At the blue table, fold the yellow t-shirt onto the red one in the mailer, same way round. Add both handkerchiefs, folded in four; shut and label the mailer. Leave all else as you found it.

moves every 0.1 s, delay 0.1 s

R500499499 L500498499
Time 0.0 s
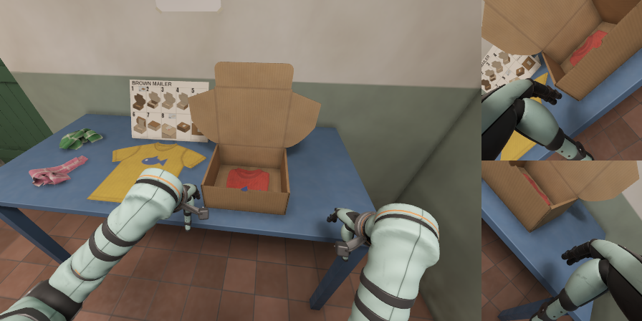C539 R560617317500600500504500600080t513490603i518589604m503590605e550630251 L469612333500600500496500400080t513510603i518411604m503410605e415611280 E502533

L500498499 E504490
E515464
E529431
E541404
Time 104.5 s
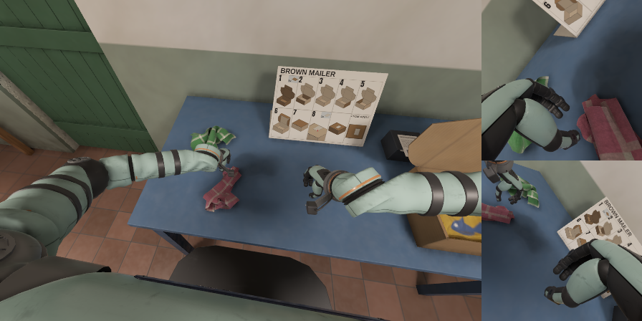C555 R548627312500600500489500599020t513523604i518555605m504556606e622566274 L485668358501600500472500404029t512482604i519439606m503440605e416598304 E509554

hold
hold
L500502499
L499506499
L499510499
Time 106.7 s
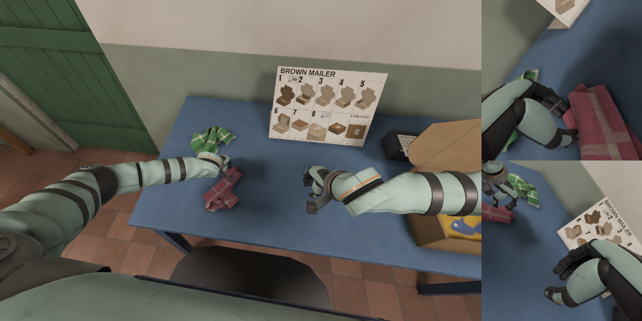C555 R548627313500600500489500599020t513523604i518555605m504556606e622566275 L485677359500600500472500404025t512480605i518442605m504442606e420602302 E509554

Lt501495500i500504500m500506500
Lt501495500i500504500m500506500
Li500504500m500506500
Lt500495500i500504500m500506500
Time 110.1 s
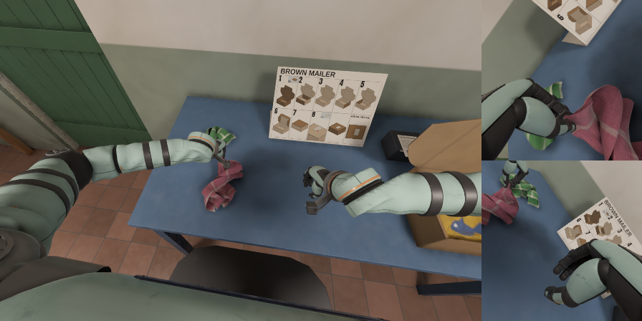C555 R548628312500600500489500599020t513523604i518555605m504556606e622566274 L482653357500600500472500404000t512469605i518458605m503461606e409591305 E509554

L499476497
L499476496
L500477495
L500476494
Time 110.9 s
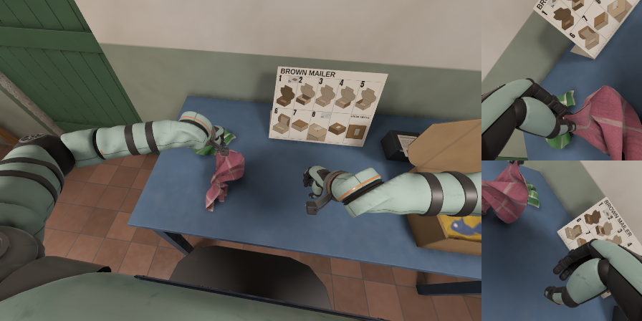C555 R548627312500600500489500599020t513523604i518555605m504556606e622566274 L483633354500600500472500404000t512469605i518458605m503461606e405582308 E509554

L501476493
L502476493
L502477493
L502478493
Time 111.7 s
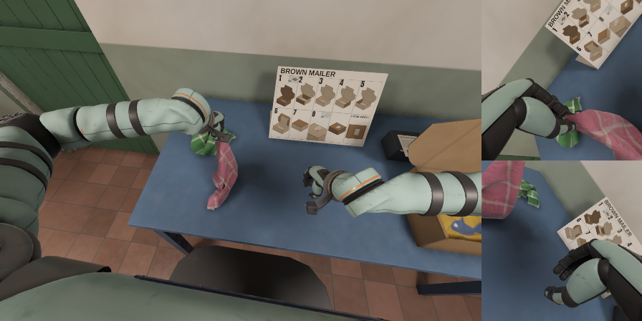C555 R548627312500600500489500599020t513523604i518555605m504556606e622566274 L484615349500600500472500404000t512469605i518458605m503461606e404573311 E509554

hold
hold
hold
hold
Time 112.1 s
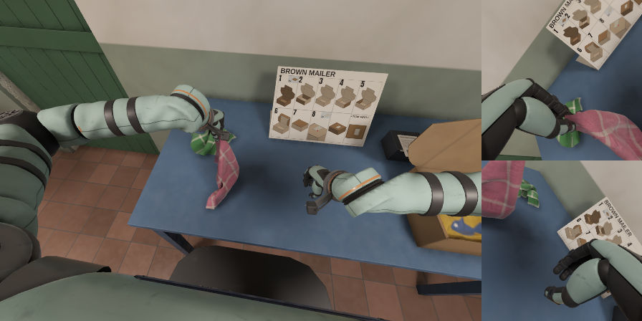C555 R548627312500600500489500599020t513523604i518555605m504556606e622566274 L484613348500600500472500404000t512469605i518458605m503461606e404572311 E509554

hold
L501495498500503499500
L502492498501507499500
L503489497502510499500
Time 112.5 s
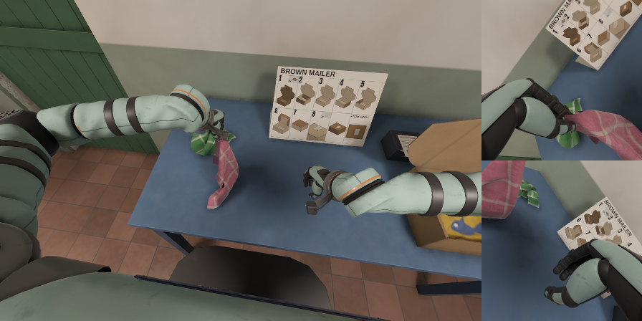C555 R548627312500600500489500599020t513523604i518555605m504556606e622566274 L484613348500600500470500404000t512469605i518458605m503461606e404572311 E509554

L504486497502512498500
L504485497502513498500
L504486497502514498500
L504486497502514499500
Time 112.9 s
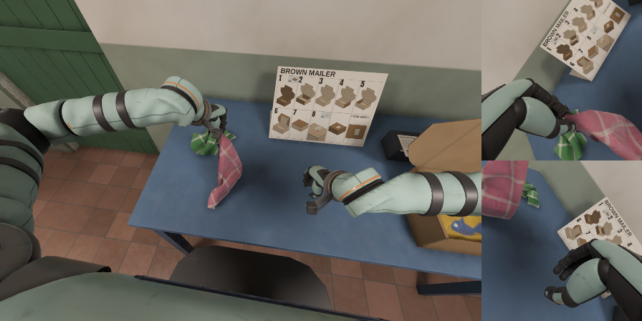C555 R548627312500600500489500599020t513523604i518555605m504556606e622566274 L486608348502600503454504411000t512468605i518458605m503462606e401569310 E509554

L505486497502513498500
L505485497502513498500
L504486497502513498500
L504486497502513498500
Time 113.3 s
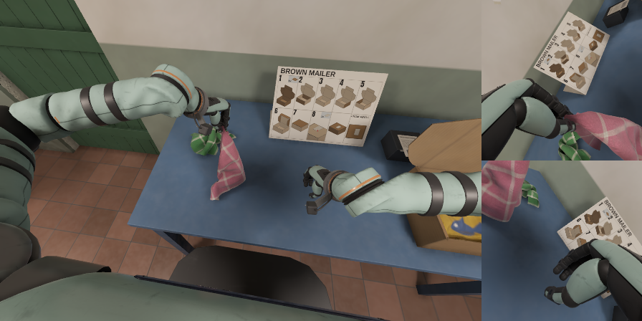C555 R548627312500600500489500599020t513523604i518555605m504556606e622566274 L488602347505600505437507423000t512468605i518458605m503462606e399567309 E509554

L504486497502513498500
L504486497502513498500
L505487497502513498500
L506489497502514498500
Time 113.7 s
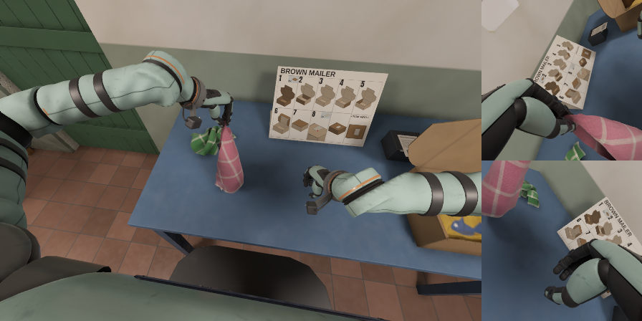C555 R548627312500600500489500599020t513523604i518555605m504556606e622566274 L490596346509599507423512438000t512468605i518458605m503462605e398564308 E509554

L506490498501514498500
L506491498500513497500
L506493499500513497500
L506495499500513497500
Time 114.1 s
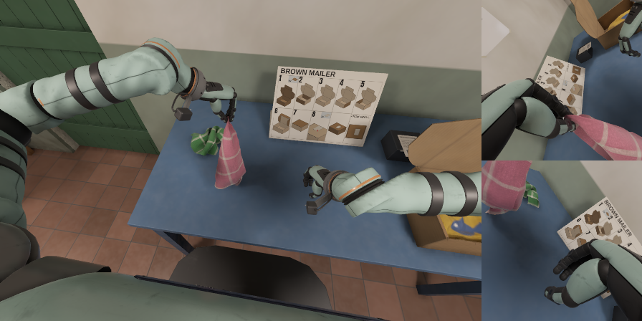C555 R548627312500600500489500599020t513523604i518555605m504556606e622566274 L493592346514599506412516455000t512468605i518458605m503462605e398564309 E509554

L506494499500513497500
L507494499500513497500
L507494499500514498500
L507494499500514498500
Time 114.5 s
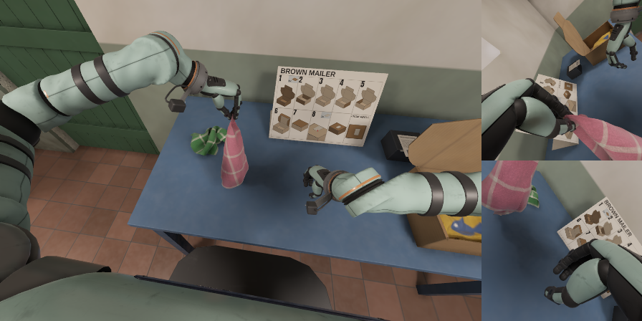C555 R548627312500600500489500599020t513523604i518555605m504556606e622566274 L496590345520598503405520474000t512468605i518458605m503462605e400565310 E509554

L507494499500513497500
L506494499500513497500
L506495498500513497500
L507495498500513497500
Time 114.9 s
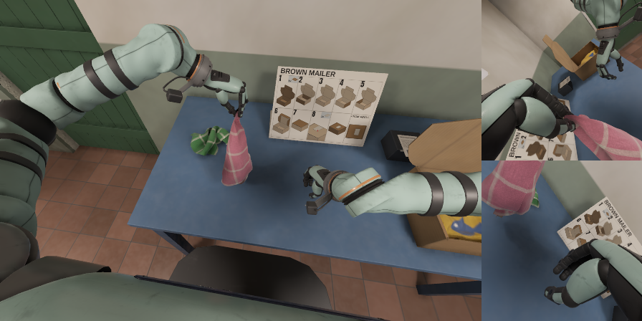C555 R548627312500600500489500599020t513523604i518555605m504556606e622566274 L499588345523597498403523494000t512468605i518458605m503462605e405567313 E509554

L507494499501513498500
L507494499501513498500
L507494499500513497500
L506494500500513497500
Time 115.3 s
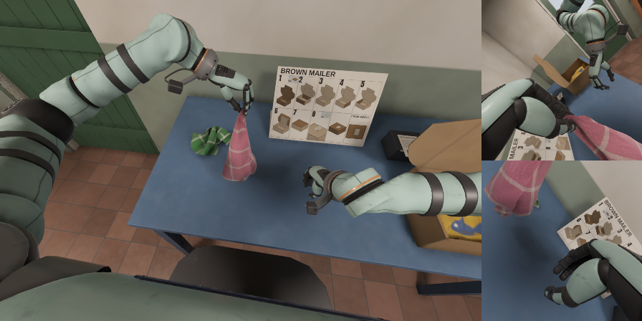C555 R548627312500600500489500599020t513523604i518555605m504556606e622566274 L503586345526596493405527514000t512468605i518458605m503462605e411569316 E509554

L506494499500513498500
L507494499500513498500
L507494499500513498500
L506495499500512498500
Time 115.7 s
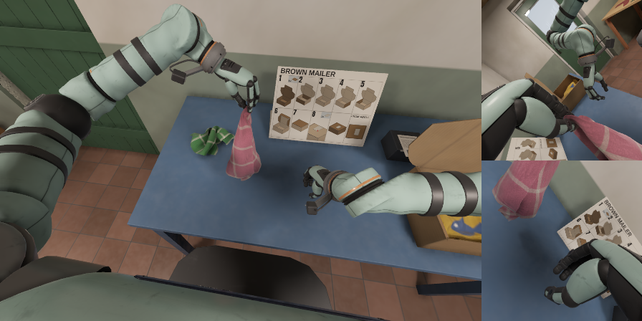C555 R548627312500600500489500599020t513523604i518555605m504556606e622566274 L506584345528595487411531533000t512468605i518458605m503462605e418569319 E509554

L506495499500511498500
L504496499500509498500
L502497498501506499500
L501497498
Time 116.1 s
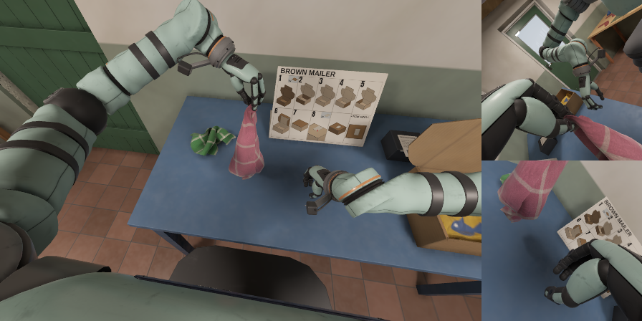C555 R548627312500600500489500599020t513523604i518555605m504556606e622566274 L508582345529594482419534548000t512468605i518458605m503462605e425568321 E509554

L500498499500501500500
hold
hold
hold
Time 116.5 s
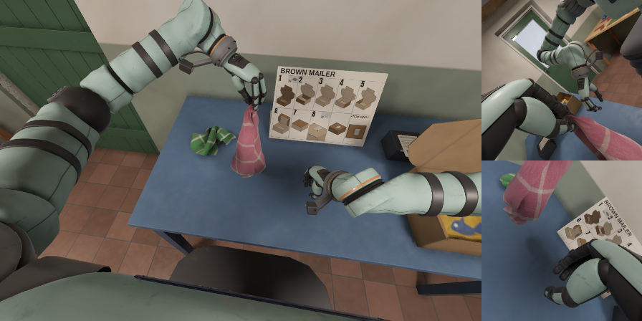C555 R548627312500600500489500599020t513523604i518555605m504556606e622566274 L509582345528594482420534550000t512468605i518458605m503462605e426567322 E509554

hold
hold
hold
hold
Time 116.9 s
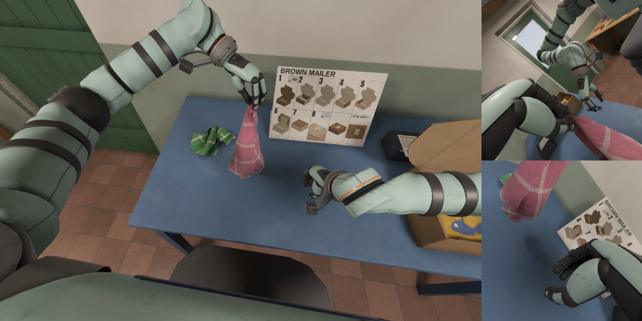C555 R548627312500600500489500599020t513523604i518555605m504556606e622566274 L509582345528594482420534550000t512468605i518458605m503462605e426567322 E509554

hold
hold
hold
hold
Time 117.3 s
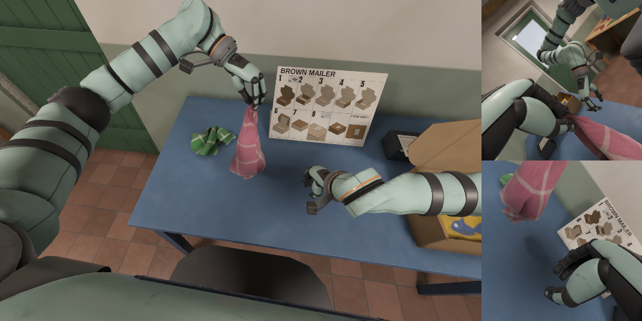C555 R548627312500600500489500599020t513523604i518555605m504556606e622566274 L509582345528594482420534550000t512468605i518458605m503462605e426567322 E509554

hold
hold
hold
hold
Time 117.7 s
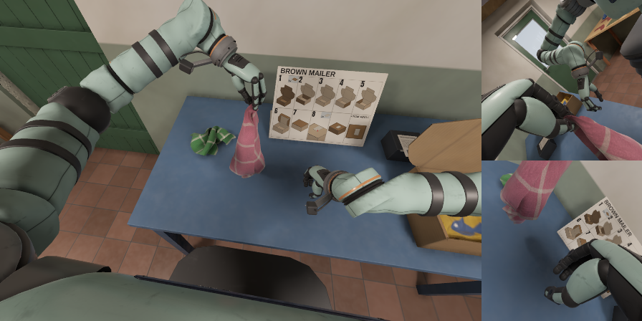C555 R548627312500600500489500599020t513523604i518555605m504556606e622566274 L509582345528594482420534550000t512468605i518458605m503462605e426567322 E509554

hold
hold
hold
hold
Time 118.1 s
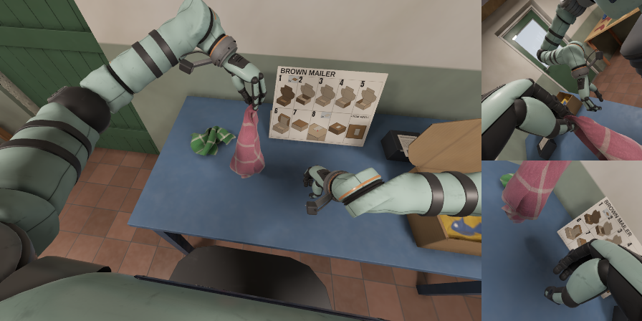C555 R548627312500600500489500599020t513523604i518555605m504556606e622566274 L509582345528594482420534550000t512468605i518458605m503462605e426567322 E509554

hold
hold
hold
hold
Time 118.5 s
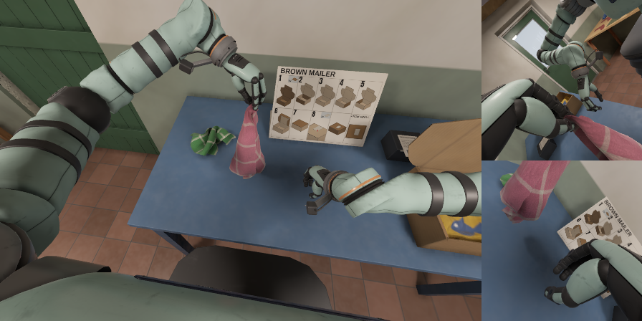C555 R548627312500600500489500599020t513523604i518555605m504556606e622566274 L509582345528594482420534550000t512468605i518458605m503462605e426567322 E509554

hold
R498499500500501503500t500499500i500501500
R496499501501502506500
R495500502502503509500
R494500503502504512500
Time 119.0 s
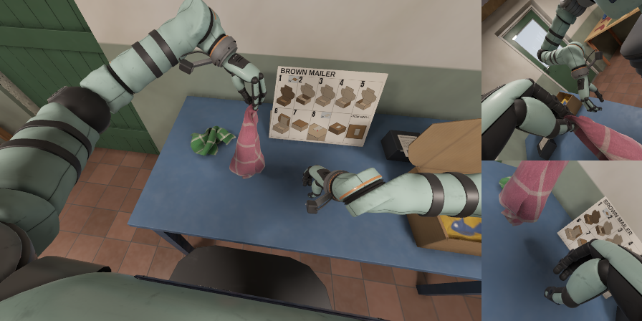C555 R547628313495600500491499600021t513522604i518556605m504556606e622567273 L509582345528594482420534550000t512468605i518458605m503462605e426567322 E509554

R493500503502504513500
R493500503502504512500
R493500503502504512500
R493501503502504513500
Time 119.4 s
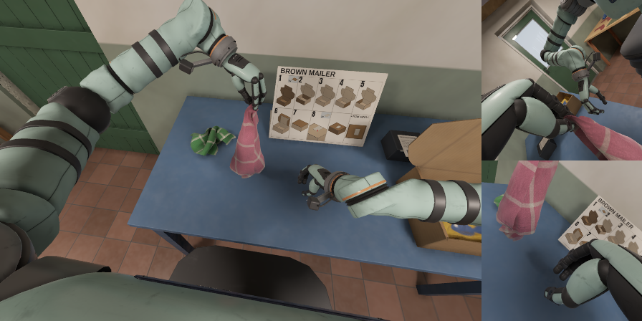C555 R543628315477597504497495600021t513522604i518556605m504556606e624570269 L509582345528594482420534550000t512468605i518458605m503462605e426567322 E509554

R492501503502504513500
R493501503502504512500
R493501503502504512500
R492501503501504513500
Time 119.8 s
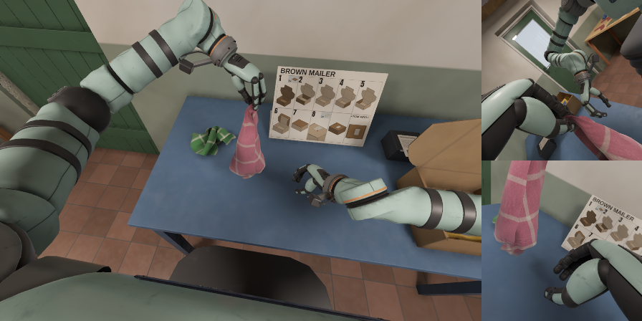C555 R540629317460591508505493600021t513522604i518556605m504556606e625575264 L509582345528594482420534550000t512468605i518458605m503462605e426567322 E509554

R492501503502504513500e499512492
R493501503502504512500
R493501503502504512500
R493501503502505513500
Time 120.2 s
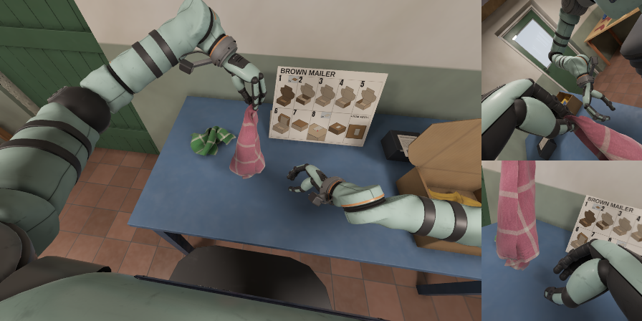C555 R536629319443581513512493599021t513522604i518556605m504556606e625581260 L509582345528594482420534550000t512468605i518458605m503462605e426567322 E509554

R492501503502505513500
R492501503502504512500
R492501502502504512500
R492502503502504513500
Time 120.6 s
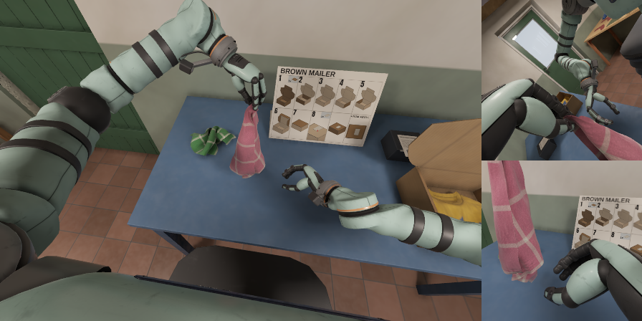C555 R532630321430569519520493598021t513522604i518556605m504556606e623589255 L509582345528594482420534550000t512468605i518458605m503462605e426567322 E509554

R491502503502504513500
R491502504502505512500e488522489
R488503506502505512500
R485505507502504512500
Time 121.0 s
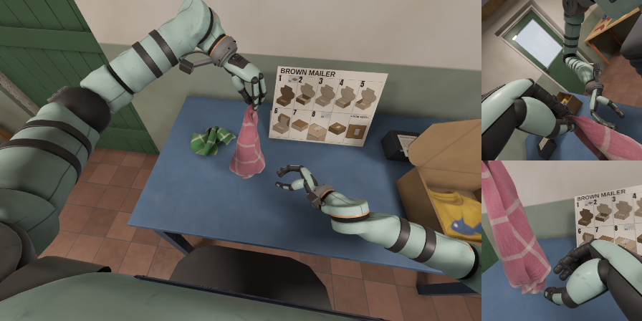C555 R529631323419553526528496596021t513522604i518556605m504556606e618599249 L509582345528594482420534550000t512468605i518458605m503462605e426567322 E509554

R483506508502504512500
R483506508502504511500
R486505507501503508500
R490503504500502505500
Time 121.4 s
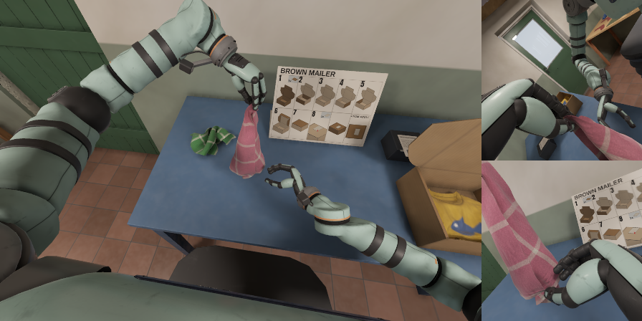C555 R521633327413537532534499594021t513522604i518556605m504556606e608611245 L509582345528594482420534550000t512468605i518458605m503462605e426567322 E509554

R495500502
hold
R500499499501500500500
L500498498
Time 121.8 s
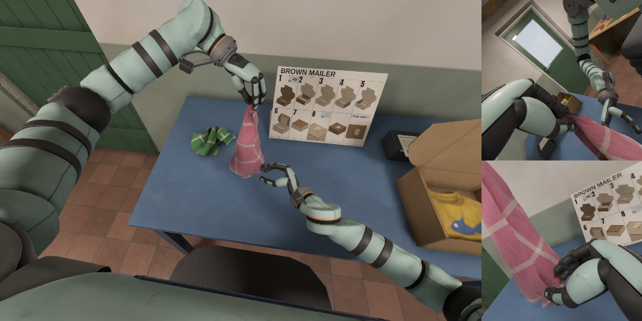C555 R519634329412533533535500594021t513522604i518556605m504556606e604614244 L509582345528594482420534550000t512468605i518458605m503462605e427567322 E509554

hold
hold
hold
R499498499
